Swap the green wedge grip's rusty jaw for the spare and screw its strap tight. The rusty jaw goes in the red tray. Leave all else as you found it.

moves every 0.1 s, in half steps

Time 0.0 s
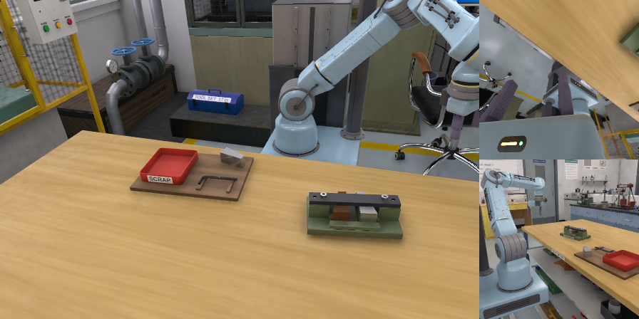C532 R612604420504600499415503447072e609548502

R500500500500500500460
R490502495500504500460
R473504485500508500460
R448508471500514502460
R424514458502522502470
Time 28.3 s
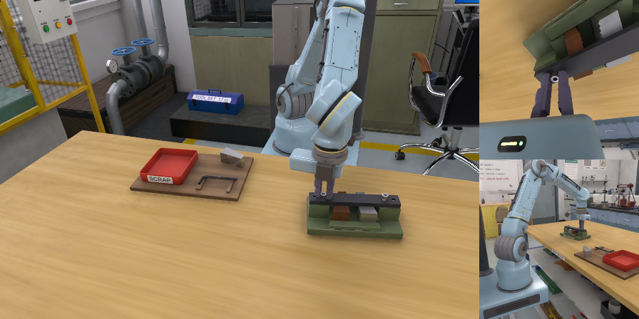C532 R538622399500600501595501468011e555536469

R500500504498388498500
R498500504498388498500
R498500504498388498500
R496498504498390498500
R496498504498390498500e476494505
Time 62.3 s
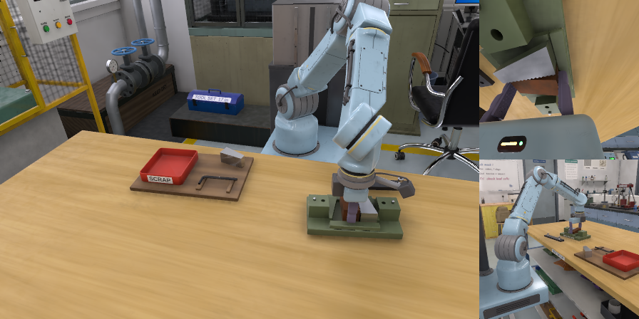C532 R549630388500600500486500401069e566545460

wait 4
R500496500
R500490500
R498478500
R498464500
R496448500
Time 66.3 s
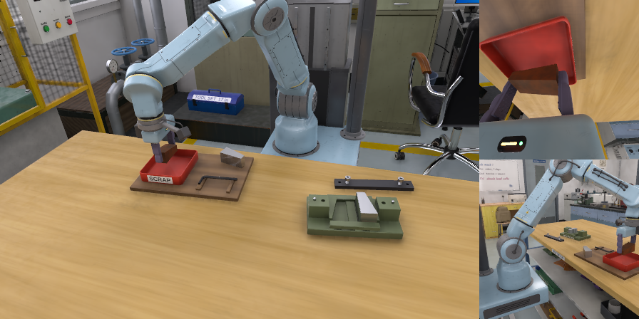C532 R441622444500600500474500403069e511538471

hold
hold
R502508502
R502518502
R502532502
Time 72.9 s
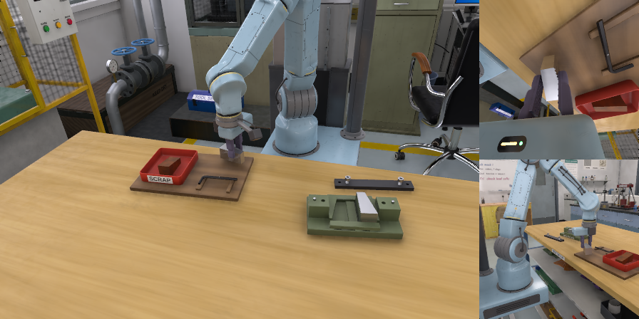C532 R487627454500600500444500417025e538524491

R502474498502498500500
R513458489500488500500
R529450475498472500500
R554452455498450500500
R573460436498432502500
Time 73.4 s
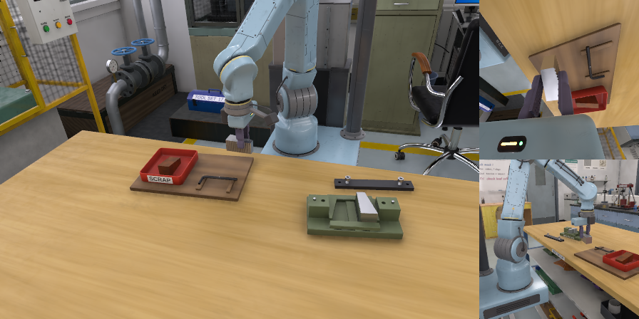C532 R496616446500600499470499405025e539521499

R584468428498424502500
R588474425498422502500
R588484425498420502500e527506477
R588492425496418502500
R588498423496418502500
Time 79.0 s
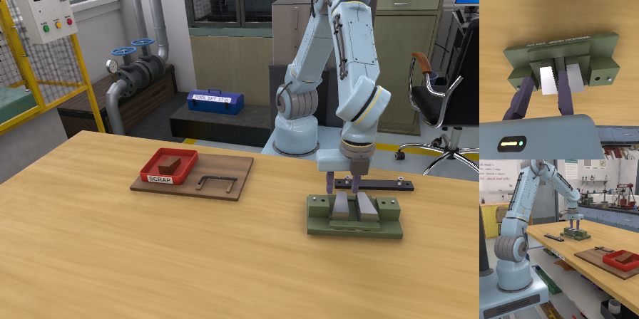C532 R554623404500600500600500498041e556533474

R562504575500446500500
R570514585502440500500
R572516586502438500500
R568516583500440500500
R553512565500452500500
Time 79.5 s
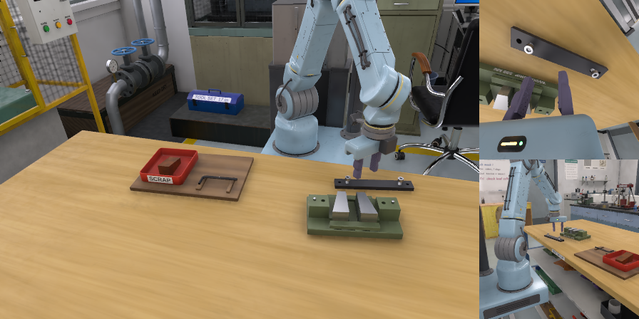C532 R572626427500600500586500552041e556526488

R538508546500468500500
R517504521502484500500
R504502506
hold
R500500500
hold
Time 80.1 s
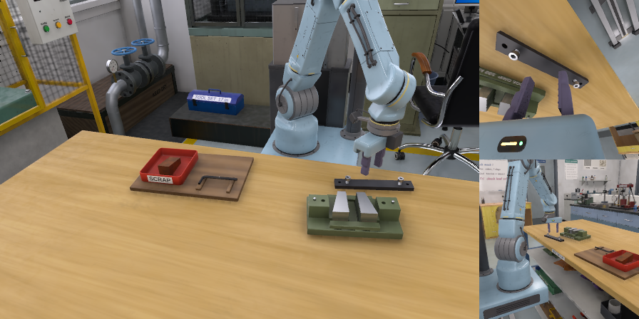C532 R576627431499600501579500561041e556525491

hold
hold
R500504500498484500500
R498510500498464500500
R494518500500438500500
R492524500500420500500
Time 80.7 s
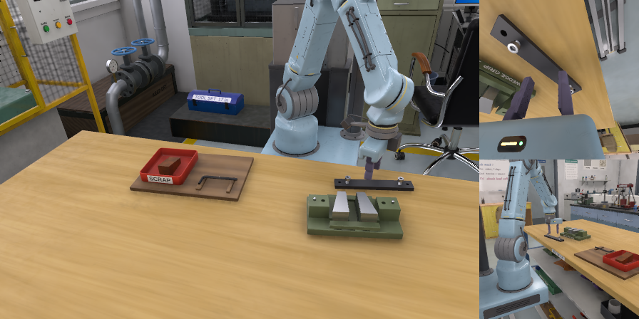C532 R575630431499600500554500584041e555525490

R492528500500418500500
R494530498500430500500
R496532496500458498500e505508478
R498528496500484498500e509508482
R500518496e505506488
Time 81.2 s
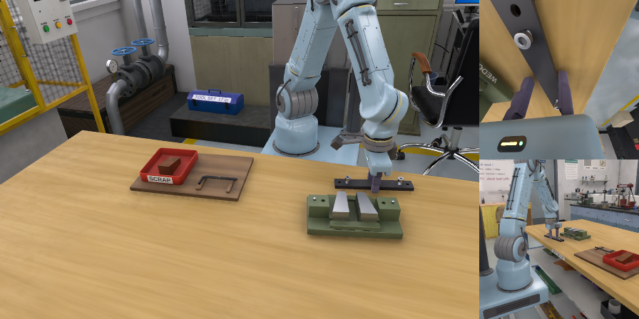C532 R574638430500600500514500599041e555528484

R500506496498500500460e502504494
R500500498
hold
hold
hold
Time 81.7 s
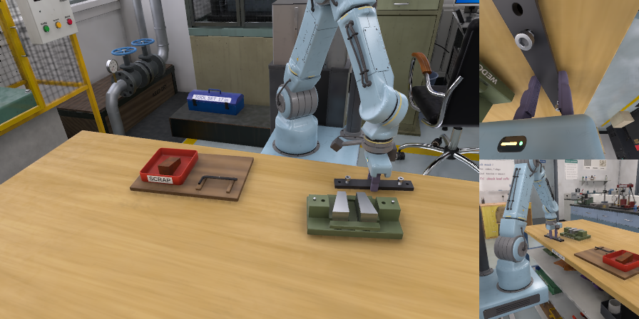C532 R574638430500600499514501599029e555528483

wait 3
R500498500
R502496500
R502490500
R500480500
R500460500500498500500
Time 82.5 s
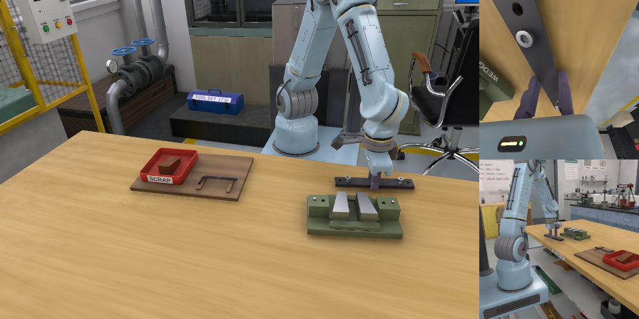C532 R574637430500600500514500599029e555527484

R500440498
R498426494
R491426488
R479442473
R468464456
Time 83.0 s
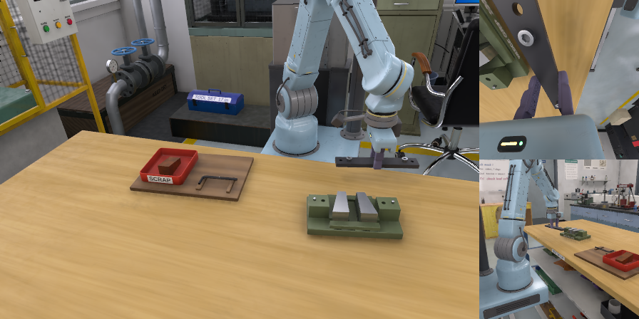C532 R572619427500600500513500599029e551524492

R457482440500502500500
R450492430498502500500
R448498429
R448500429
R451502432
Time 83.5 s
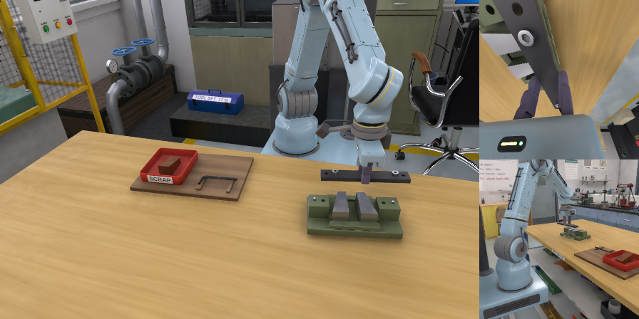C532 R559617409500600499514501599029e548528480

R457504442498502498500
R474508465
R489512487
hold
hold
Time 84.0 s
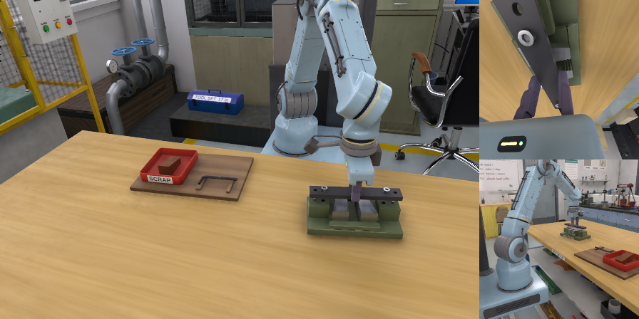C532 R552620400501600499515501599029e546532473

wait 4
R500498500
hold
hold
hold
R500500502
R500502502
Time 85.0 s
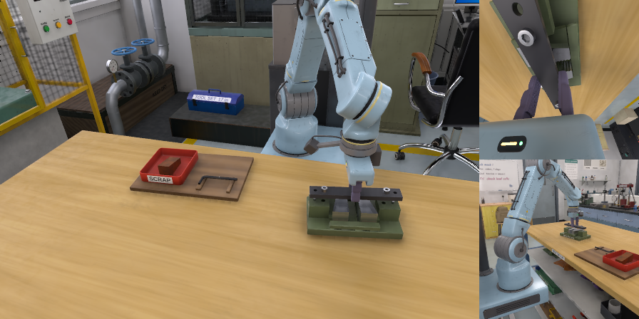C532 R552621400501600499515501599029e546532473

R498504502500500502500
R498506500
R500504500
R500502500
hold
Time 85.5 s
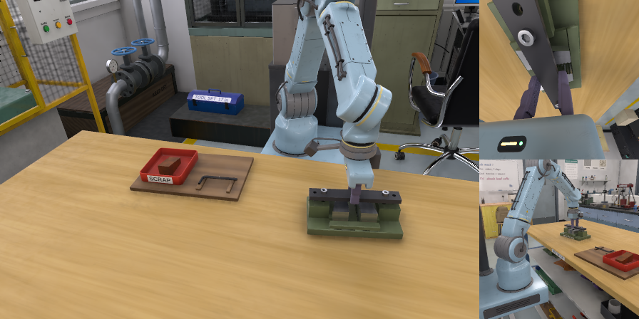C532 R552622400500600499515501599029e546532473

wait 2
R500498502
R500500502
R500502500
R500504498
R500506500
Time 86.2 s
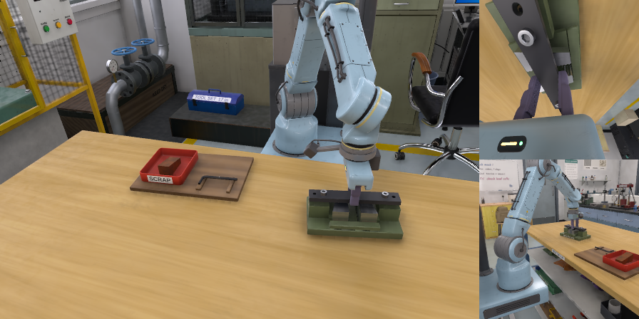C532 R552623400500600499515501599029e546533472

R500508500
R500506500
R500502500
hold
R500500502
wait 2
R500502500500500500512
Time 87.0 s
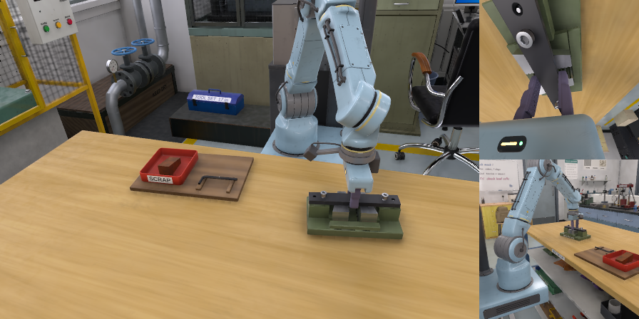C532 R552625400500600499514501599029e546533472

hold
R500502500
hold
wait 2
R500498502
R500494504
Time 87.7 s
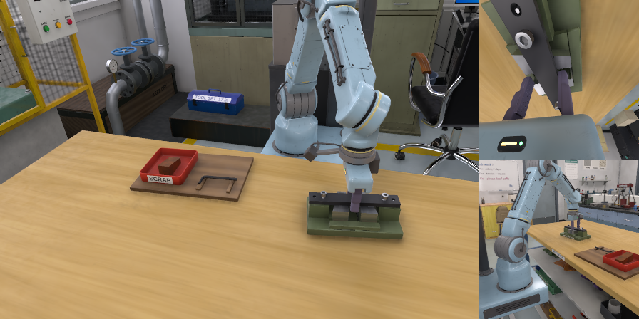C532 R552625401500600499514501599041e546533472

R502478506500498500500
R504462504500490500478
R512460495500464500500
R521472489500434500500e500500500
R529484487502410500500
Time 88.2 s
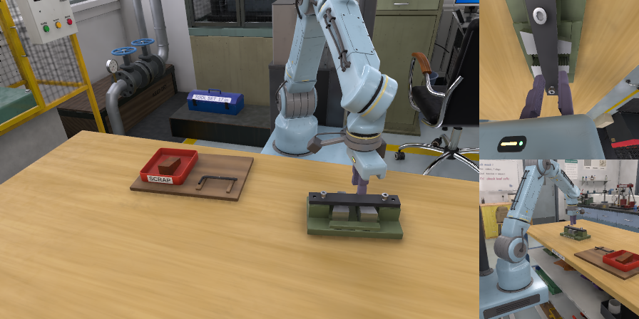C532 R554617400500600499495501600023e546531474

R535492484500396502500
R535494482500390502500
R535494484500396500500
R527496487500418500500
R516496491500446500500
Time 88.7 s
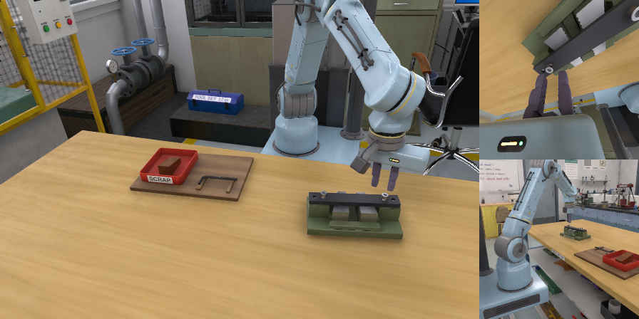C532 R563615396499600499416500554020e544534469

R510498496500472500500
R502500498502492500500
hold
hold
hold
hold
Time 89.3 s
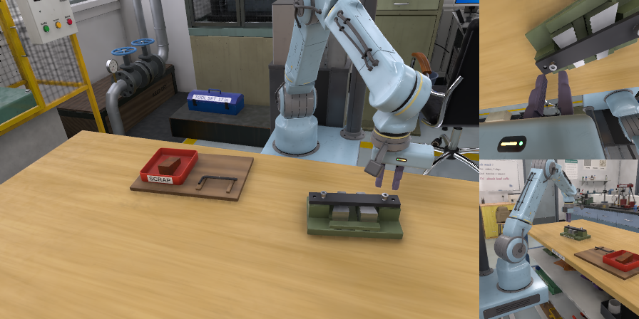C532 R565615395499600500407499538019e543535468

hold
R500516498498498500500
R500532496498496500500
R500532498500494500500
R500520498500492500500
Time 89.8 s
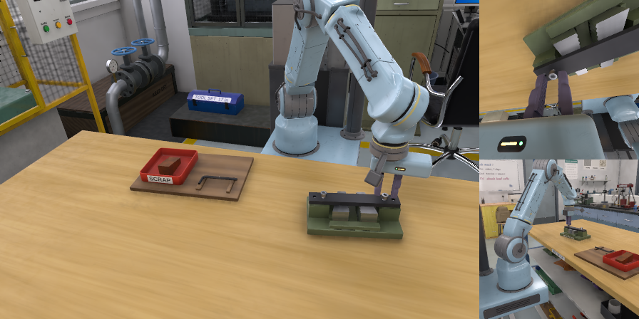C532 R565620395499600499406500535019e543536467

R502512498500494500500
R504506500500504500480
R506502502500544500500
R504500504500588500500e528496509
R502500502500608500500
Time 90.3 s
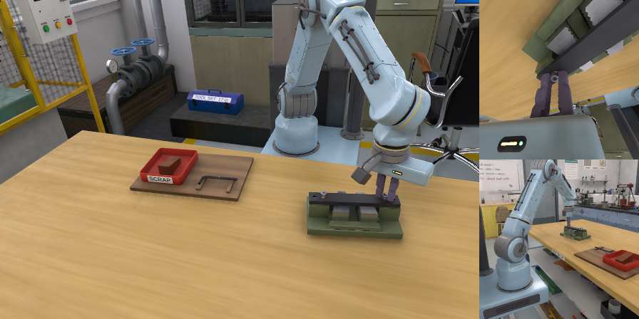C532 R566621395499600499429500570012e546536467

R504500502500610500500
R504500502500610500500
R504500500500612500500
R504500500500612500500
R504500498500608500500
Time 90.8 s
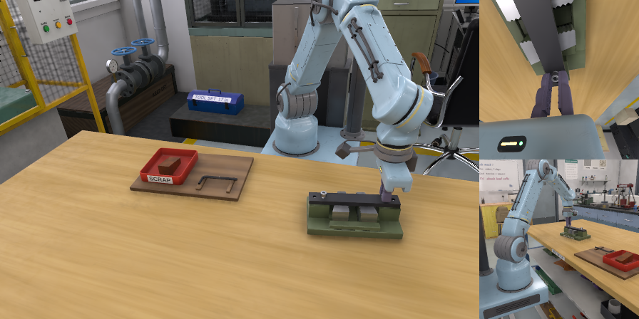C532 R567621395499600500525501597011e553536468

R504500498500610500500e534502504
R504500496500608500500
R504500496500612500500
R502500494500614500500
R502500494500612500500
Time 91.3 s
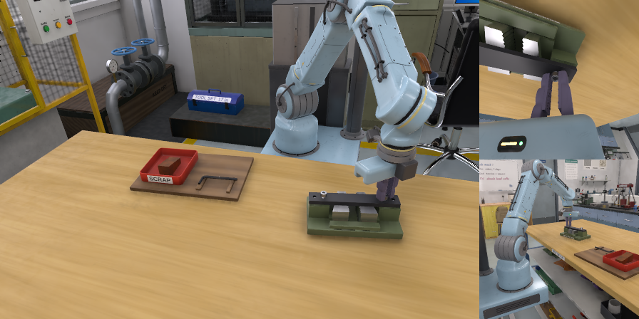C532 R568621395499600500593501536011e562537469

R500500494500614500500e538510502
R500500494500616498500
R498500494500614498500
R498500494500612498500
R496500494498614498500
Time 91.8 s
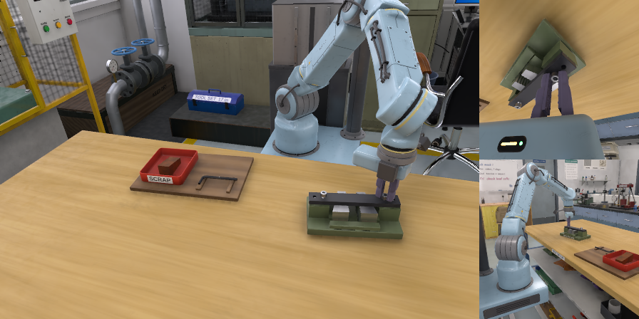C532 R568622393499600500568500426011e572540469

R496500496498614498500e542518500
R496500496498616498500
R494500498498614498500
R494500498498614498500
R494500500498616498500
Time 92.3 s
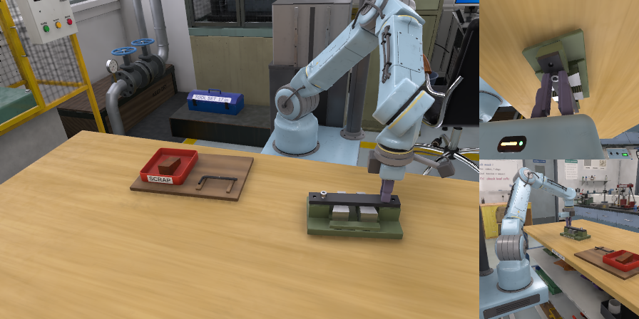C532 R566622393499600500465499406011e583546469

R496500500498616498500e548532498
R496500500498614498500
R496500502498612498500
R496500500498588500500
R498500498498542500500
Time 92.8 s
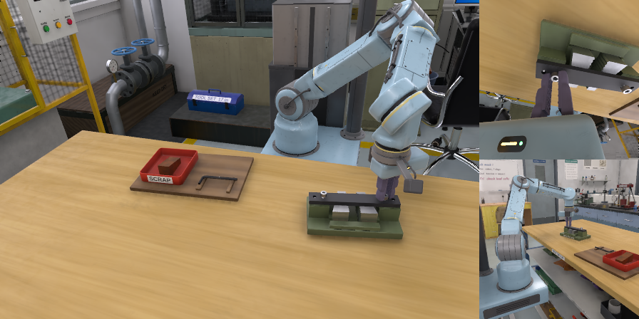C532 R565622394499600500404499473011e595555469

hold
hold
R498500494500450500510
R498500490500400500508
R501500490498382500500
